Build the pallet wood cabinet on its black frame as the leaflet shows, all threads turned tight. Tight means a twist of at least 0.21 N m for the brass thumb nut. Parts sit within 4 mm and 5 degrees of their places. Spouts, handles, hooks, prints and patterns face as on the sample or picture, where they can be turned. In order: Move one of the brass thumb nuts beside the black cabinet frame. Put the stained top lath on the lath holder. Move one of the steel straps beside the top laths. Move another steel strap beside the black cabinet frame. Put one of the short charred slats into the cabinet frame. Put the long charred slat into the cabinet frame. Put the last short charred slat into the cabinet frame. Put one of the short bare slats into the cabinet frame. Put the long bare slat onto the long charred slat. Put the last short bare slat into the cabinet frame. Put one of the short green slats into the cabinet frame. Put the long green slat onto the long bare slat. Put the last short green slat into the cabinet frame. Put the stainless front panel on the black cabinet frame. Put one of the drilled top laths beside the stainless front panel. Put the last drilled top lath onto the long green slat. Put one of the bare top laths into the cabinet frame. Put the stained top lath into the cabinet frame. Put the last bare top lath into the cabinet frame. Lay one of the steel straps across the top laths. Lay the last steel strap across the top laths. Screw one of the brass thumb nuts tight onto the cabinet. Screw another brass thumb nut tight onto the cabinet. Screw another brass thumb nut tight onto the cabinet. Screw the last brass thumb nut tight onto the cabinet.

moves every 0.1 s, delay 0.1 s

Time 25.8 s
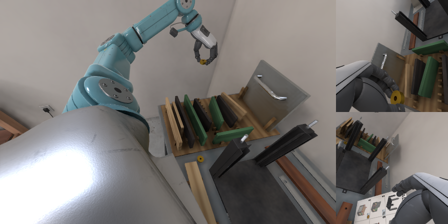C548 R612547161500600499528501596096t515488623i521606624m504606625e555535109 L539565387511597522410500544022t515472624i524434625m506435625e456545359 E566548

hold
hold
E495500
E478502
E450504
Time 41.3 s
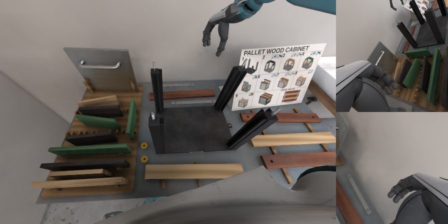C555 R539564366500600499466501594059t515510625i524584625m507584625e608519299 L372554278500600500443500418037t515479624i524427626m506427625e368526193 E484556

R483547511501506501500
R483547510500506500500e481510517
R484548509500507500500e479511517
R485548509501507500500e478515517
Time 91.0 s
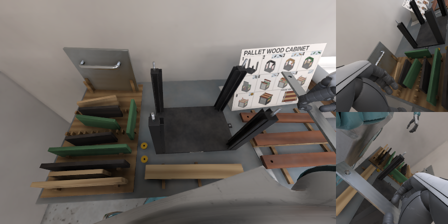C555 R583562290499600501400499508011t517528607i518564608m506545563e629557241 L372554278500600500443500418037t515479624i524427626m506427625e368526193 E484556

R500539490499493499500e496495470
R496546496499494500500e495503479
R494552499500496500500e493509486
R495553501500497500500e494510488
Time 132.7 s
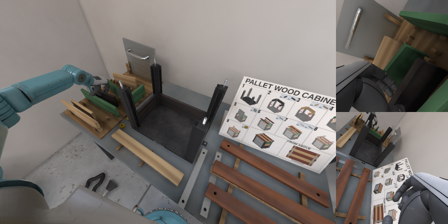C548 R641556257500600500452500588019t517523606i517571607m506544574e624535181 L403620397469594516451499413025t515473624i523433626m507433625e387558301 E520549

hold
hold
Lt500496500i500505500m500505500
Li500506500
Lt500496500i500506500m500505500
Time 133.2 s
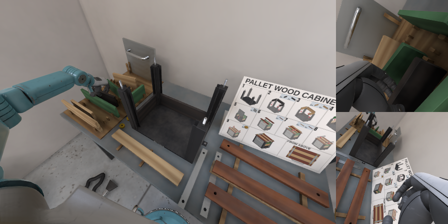C548 R641556257500600500452500588019t517523606i517571607m506544574e624535181 L403621397470594516451499413021t515471624i523435626m507436625e387558301 E520549

Lt500497501i500506500m500505500
Lt500497500i500506500m500505500
Lt500496500i500506500m500505500
Lt500499500i500501500m500506500
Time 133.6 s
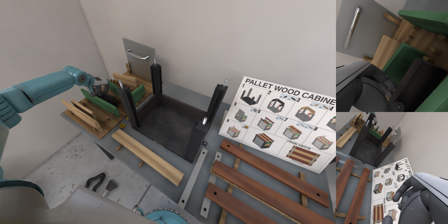C548 R641556257500600500452500588019t517523606i517571607m506544574e624535181 L403621397470594516451499413012t515468625i524442626m507441626e387558301 E520549

Lt500493498i500504498m500502498
Lt501486496i499507497m499504497
Lt502479492i498510496m499507495
L500497500t502481493
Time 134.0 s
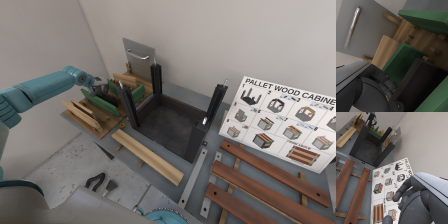C548 R641556257500600500452500588019t517523606i517571607m506544574e624535181 L403621397469594516451499413009t515467625i524443626m506442625e387558301 E520549

L500490500i498510496m499509496
L501482500t502482494i498511496
L503478499
L508475497500503500500
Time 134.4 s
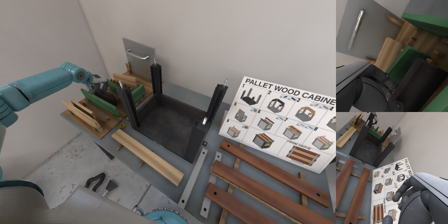C548 R641556257500600500452500588019t517523606i517571607m506544574e624535181 L403616396469594516451499413009t515467624i524443626m506443625e386557301 E520549

L520471494500507500500
L530467491500510500500
L536464490500512500500
L539464489500514500500
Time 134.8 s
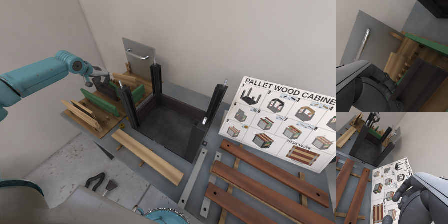C548 R641556257500600500452500588019t517523606i517571607m506544574e624535181 L412603393471594520442499419009t515467624i524443626m506443625e384553299 E520549

L540464488500514499500
L540465488500514499500
L541465488499514500500
L541466487499514500500
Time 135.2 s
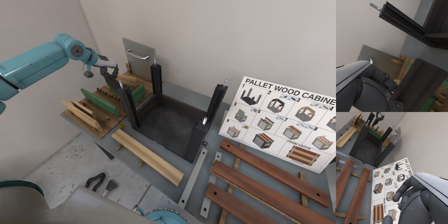C548 R641556257500600500452500588019t517523606i517571607m506544574e624535181 L430587388477594526426500433009t515467624i524443626m506443625e384550300 E520549

L541466486500514500500
L541467485500514500500
L541468484500514500500e513494513
L541470481499515499500e513491513
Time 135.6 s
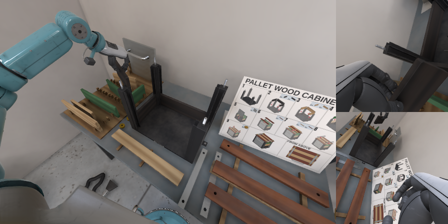C548 R641556257500600500452500588019t517523606i517571607m506544574e624535181 L448573382482594530414499450009t515467624i524443626m506443625e389549306 E520549

L541472477499515499500e514493513
L541475474500514500500
L541478472500514500500
L541481470500515500500
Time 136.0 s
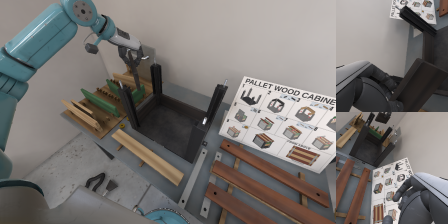C548 R641556257500600500452500588019t517523606i517571607m506544574e624535181 L466561372489594533405499470009t515467624i524443626m506443625e395546311 E520549

L542482470500515500500
L542482471499515500500
L543482472499515499500
L544483472500515499500
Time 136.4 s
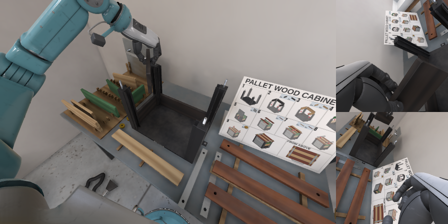C548 R641556257500600500452500588019t517523606i517571607m506544574e624535181 L484554359496594534400499492009t515467624i524443626m506443625e405544317 E520549

L544483472500515500500e531490514
L544484473500515500500e534489513
L544486473499515500500e536490511
L545489473499516500500
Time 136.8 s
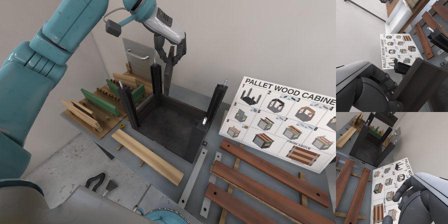C548 R641556257500600500452500588019t517523606i517571607m506544574e624535181 L503547346504594534401499515009t515467624i524443626m506443625e418540323 E520549

L546492473500516499500
L547497474500516499500
L547503475500516500500
L545510477500515500500
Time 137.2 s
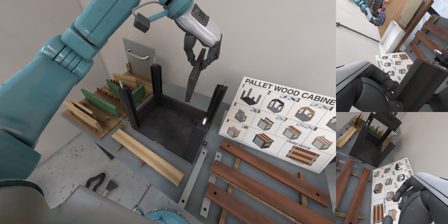C548 R641556257500600500452500588019t517523606i517571607m506544574e624535181 L524545335512594531407499538009t515467624i524443626m506443625e436538326 E520549

L538517481500513499500
L528521486500510499500
L515521492
L506518497500502500500
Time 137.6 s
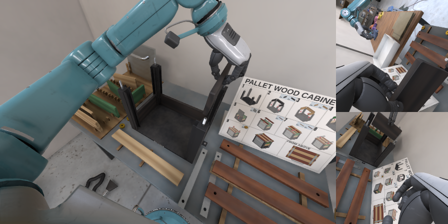C548 R641556257500600500452500588019t517523606i517571607m506544574e624535181 L538552327518594529415500553009t515467624i524443626m506443625e450541326 E520549

hold
L500503500
hold
hold
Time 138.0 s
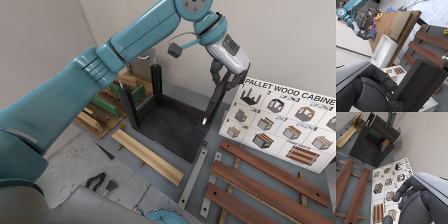C548 R641556257500600500452500588019t517523606i517571607m506544574e624535181 L539556326518594529416499554009t515467624i524443626m506443625e450544326 E520549

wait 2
L499498498499499499500
L499499497
L499502498
L500505500t503481494i497512496m500508497
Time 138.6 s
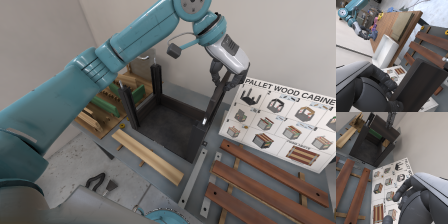C548 R641556257500600500452500588019t517523606i517571607m506544574e624535181 L539556326519594528415501553009t515467624i524443626m506443625e450544326 E520549

L500506500
L500506500
L500504500
L500502500
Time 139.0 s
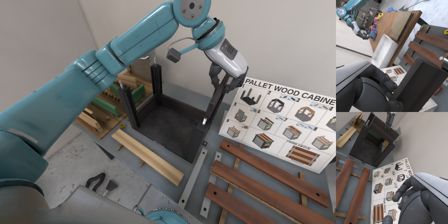C548 R641556257500600500452500588019t517523606i517571607m506544574e624535181 L539558326518594528415501553009t515467624i523444626m506443625e449546326 E520549

hold
hold
L500509500e496504500
L500521500e493510500
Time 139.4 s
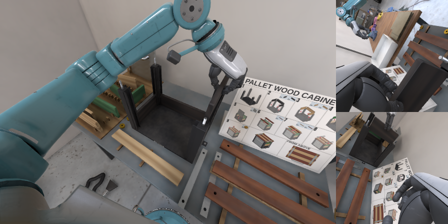C548 R641556257500600500452500588019t517523606i517571607m506544574e624535181 L539559326519594528415501553009t515467624i523444626m506443625e449546326 E520549

L500534500e492520498
L500543500e491525497
L500548500e490526495
L500548500
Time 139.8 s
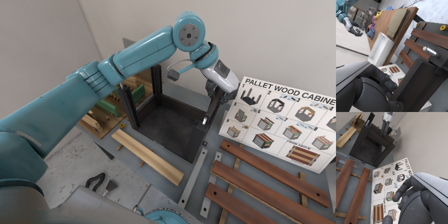C548 R641556257500600500452500588019t517523606i517571607m506544574e624535181 L539572325518594528416501553009t515467624i523444626m506443625e446553325 E520549

L500548499
L500549500
L500548500
L499547500
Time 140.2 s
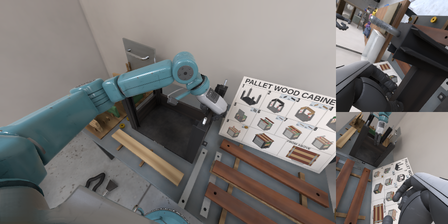C548 R641556257500600500452500588019t517523606i517571607m506544574e624535181 L539593326519594528416501554009t515467624i523444626m506443625e443565322 E520549

L499545500
L500542500
L501532500500499500500
L500521500
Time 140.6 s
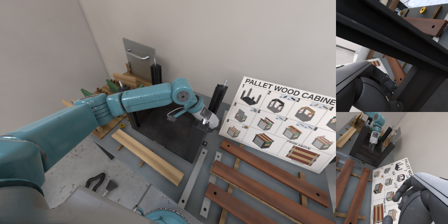C548 R641556257500600500452500588019t517523606i517571607m506544574e624535181 L539613326519594528416501554009t515467624i523444626m506443625e441574318 E520549

L500513500
L500509500
hold
hold
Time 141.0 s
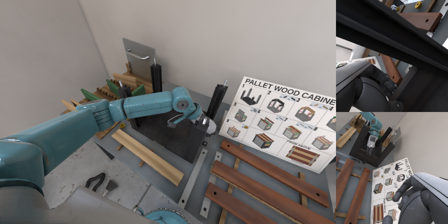C548 R641556257500600500452500588019t517523606i517571607m506544574e624535181 L539620326518594528415501553009t515467624i523444626m506443625e441577316 E520549

Lt502485495i498509496m500506497
L499500500t501495499i499503499m500502499
Lt500501500i500499500m500499500
L500500500t500501500i500499500m500499500
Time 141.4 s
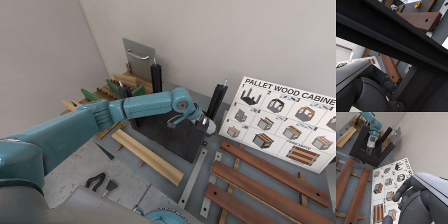C548 R641556257500600500452500588019t517523606i517571607m506544574e624535181 L539620326518594528415501553010t515468625i523443626m506443626e441577316 E520549

Lt500501500i500498500m500498500
Lt500502500i500498500m500498500
Lt500505500i500493500m500494500
Li500493500m500494500
Lt501501500
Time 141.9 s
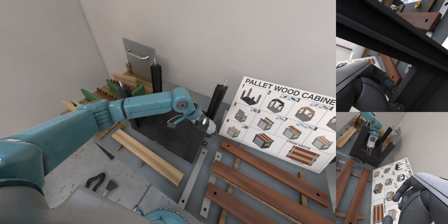C548 R641556257500600500452500588019t517523606i517571607m506544574e624535181 L539620326518594528415501553020t514472625i523438626m506438626e441577316 E520549

hold
L500498500t501498500i501500500
L500491500
L498483501
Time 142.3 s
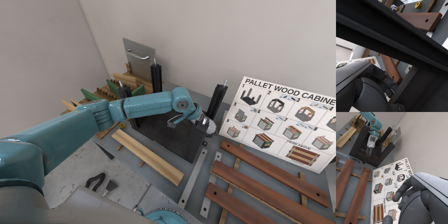C548 R641556257500600500452500588019t517523606i517571607m506544574e624535181 L539619326518594528415501553022t515472625i524434626m506435626e441577316 E520549

L490478506500497500500
L481476512499494501500e482486507
L470476519499490501500e474484506
L462477524499487502500
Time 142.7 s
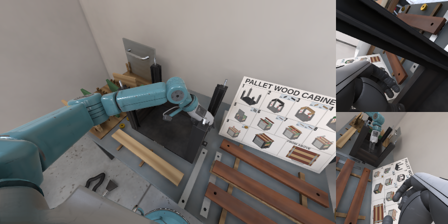C548 R641556257500600500452500588019t517523606i517571607m506544574e624535181 L533610329516595528412501547022t515472625i524435626m506435626e437573318 E520549

L457479527499486502500
L456482528498485502500
L455484528498485502500
L455485528498485502500
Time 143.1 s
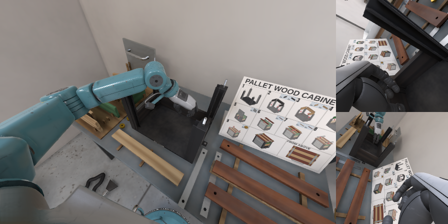C548 R641556257500600500452500588019t517523606i517571607m506544574e624535181 L514601341507595529404499527022t515472625i524435626m506435626e423567319 E520549

L455486528498485502500
L455486528498486502500
L455486528498486502500
L454487528497485503500
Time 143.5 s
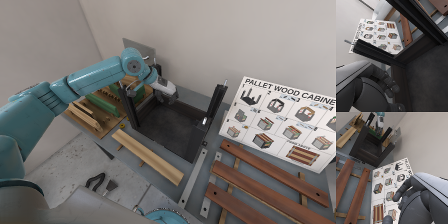C548 R641556257500600500452500588019t517523606i517571607m506544574e624535181 L495595354499596527400497506022t515472625i524435626m506435626e409562316 E520549

L454490528495485503500
L453491527494485503500e483486494
L451493523494485503500e483486493
L449494519493485503500e483488491
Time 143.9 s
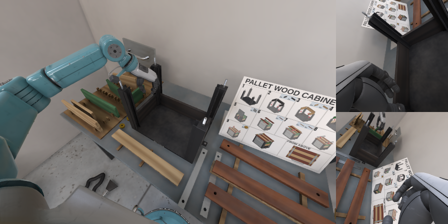C548 R641556257500600500452500588019t517523606i517571607m506544574e624535181 L474590365489598518402492483022t515472625i524435626m506435626e401556313 E520549

L447496514493485503500
L446498509493485503500
L445502505494485502500
L445506503495484501500
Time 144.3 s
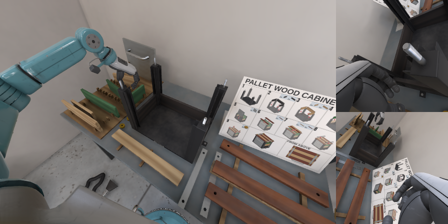C548 R641556257500600500452500588019t517523606i517571607m506544574e624535181 L451589370483598505408486463022t515472625i524435626m506435626e393552308 E520549

L445510501496484500500
L446513500496485500500
L447515499497486501500
L447516499498486501500
